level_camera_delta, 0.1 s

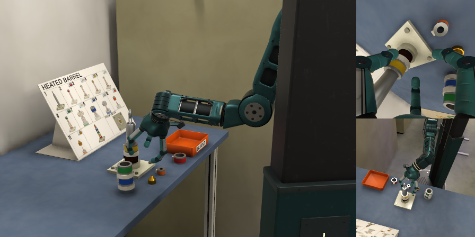R -108 572 1362, -34 91 23, -13 20 -97, 70, tips 0 -44 152, 37 21 152, -38 22 152. Base. Camera 652, 0 32 95, 100 0 0

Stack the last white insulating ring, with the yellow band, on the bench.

R478513516501500500500t500499500i500500500m500500500 B500500500
